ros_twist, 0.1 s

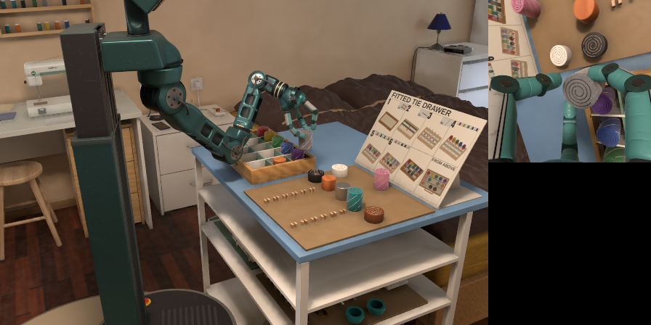R 558 146 176, 45 -29 -84, -70 46 -54, 42, tips 0 -20 147, 30 17 152, -29 17 152. Base. Camera 134 -1371 724, 12 91 -39, 99 -14 -3

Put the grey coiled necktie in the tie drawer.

twist: {linear: {x: -0.178, y: 0.193, z: -0.012}, angular: {x: 0.00, y: 0.01, z: 0.14}}
gripper: {position: 0.027}
thumb: {thumb_x: 0.000, thumb_y: 0.000, thumb_z: 0.000}
index: {index_x: 0.000, index_y: 0.000, index_z: 0.000}
middle: {middle_x: 0.000, middle_y: 0.000, middle_z: 0.000}
cmd_vel: {linear: {x: 0.000, y: 0.000}, angular: {z: 0.00}}
